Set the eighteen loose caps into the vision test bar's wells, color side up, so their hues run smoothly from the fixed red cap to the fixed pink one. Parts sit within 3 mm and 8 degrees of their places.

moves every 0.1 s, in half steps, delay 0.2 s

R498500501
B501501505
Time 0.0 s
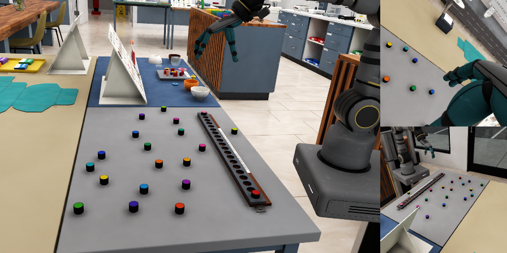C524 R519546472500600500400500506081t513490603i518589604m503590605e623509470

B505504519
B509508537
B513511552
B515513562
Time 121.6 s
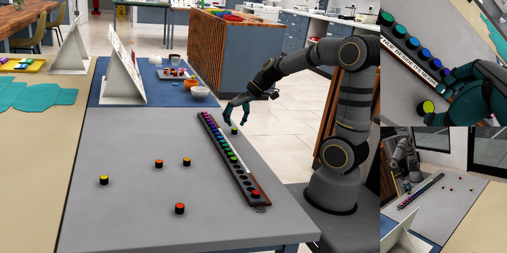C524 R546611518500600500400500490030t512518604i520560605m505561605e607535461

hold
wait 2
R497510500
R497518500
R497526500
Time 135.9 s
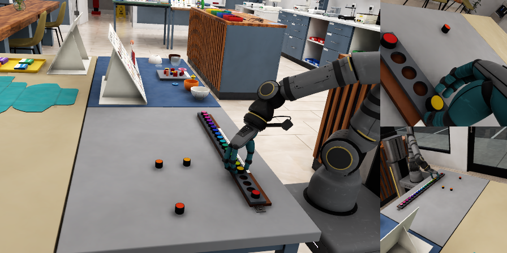C524 R541614448507599488413500451031t513518605i520560605m505564605e625537441

R472468507m500498500
R446472514505502503500
R423480520508504504500
R401488528509504505500
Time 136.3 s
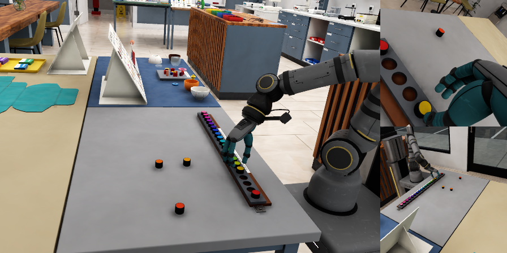C524 R537609449506599489413500451030t513518605i520560605m505561605e624537442

R388496531509506505500
R389502530511506507500
R400506526509506508500
R420510522508504506500t499500500
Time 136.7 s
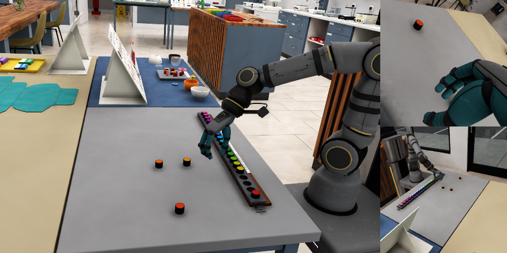C524 R519607454504600495411501454030t513518605i520560605m505561605e610535451

R439512517507502505500
R458514512
R471512506503502503500
R483508504
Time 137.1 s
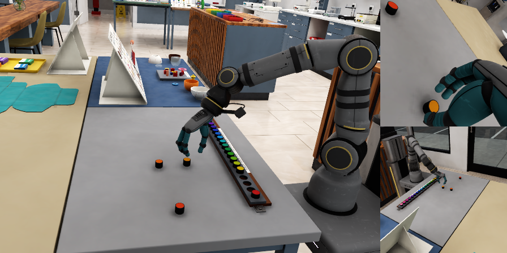C524 R507609458501600499410500455030t512518605i520560605m505561605e601535457

R491506502
hold
R498502501
hold
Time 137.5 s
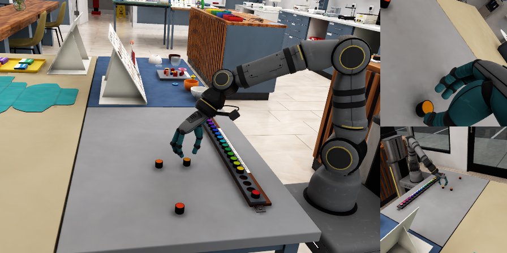C524 R505610458500600500410500456030t512518605i520560605m505561605e599536459

hold
R500510500
R500520500
R500526500
R498526501t500503500i500498500m500498500
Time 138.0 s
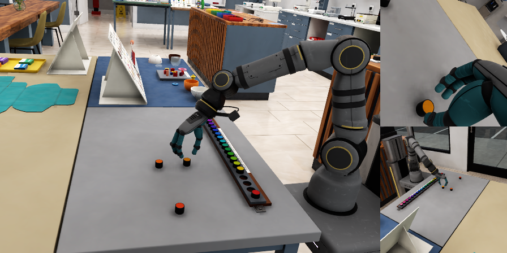C524 R505612458500600500410500456030t512518605i520560605m505561605e598536459

R498520501t500506500i500496500m500495500
R498516501i500496500
Rt500505500i500496500m500495500
Rt500505500i500496500m500495500
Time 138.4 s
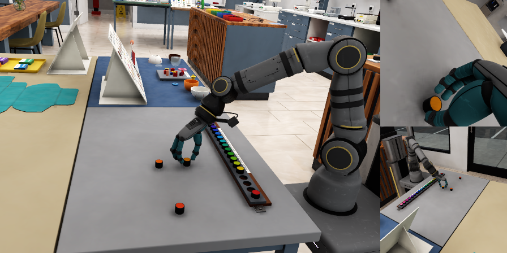C524 R505616458500600500410500456022t512522605i520557605m505557605e597536460

Rt500505500i500496500m500495500
Rt500500499m500495500
Rt500503499i499499500m500499500
R499498498t501508497i499498499m500498498
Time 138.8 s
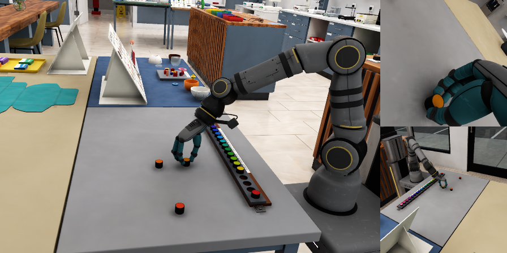C524 R505616458500600500410500456016t512525605i521554605m505553606e597536460

R500486500t501513497i499496499m500497498
R502472499t501512497
R512460495500496500500m500496498
R522456489500494500500t501509497i499494498
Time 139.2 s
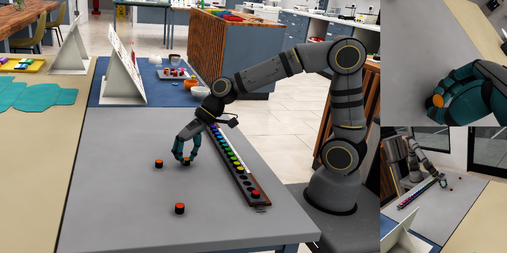C524 R505614458500600499410500456014t513527604i520555606m505553605e597536459

R542460481500488500500
R559470474502482499500
R578482466502476499500
R590492459502474499500e570500447
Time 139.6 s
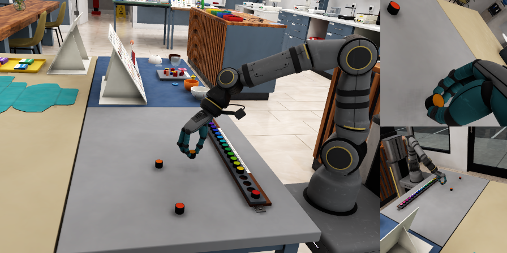C524 R511608455500600500413500451014t513527604i520554605m506553605e604535455

R598498455500472500500e575506443
R598502455500472500500e576510445
R590504459499472498500e569514455
R581504463499476498500
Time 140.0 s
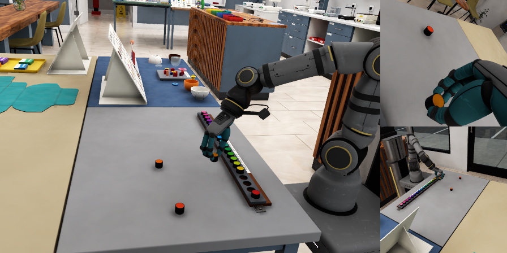C524 R527607448499600501422500438014t513527604i520554605m506553605e617535445

R565506472499480498500
R549508478500486497500
R533508486500490497500
R521508491
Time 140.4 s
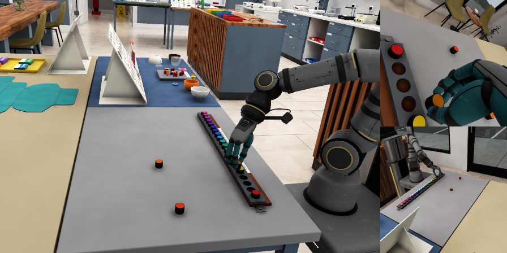C524 R540608442500600501431500428014t513527604i520554605m506553605e627538440

R512506495500496500500
hold
R500502500
hold
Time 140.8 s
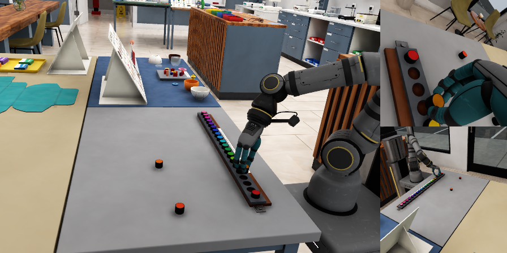C524 R543609441500600501432500426014t513527604i520554605m506553605e629539439

hold
R498510501
R498520501
R498526501
R498526501t500507498i499496499m500497499
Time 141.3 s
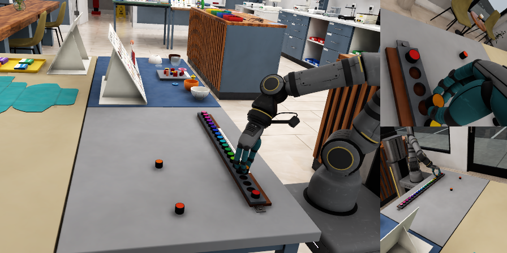C524 R543611441500600501432500426014t513527604i520554605m506553605e629539439

R498520501t500502500i500499500m500499500
R497514500t500499500i500501500m500501500
Rt500499500i500501500m500501500
Rt500499500i500502500m500502500
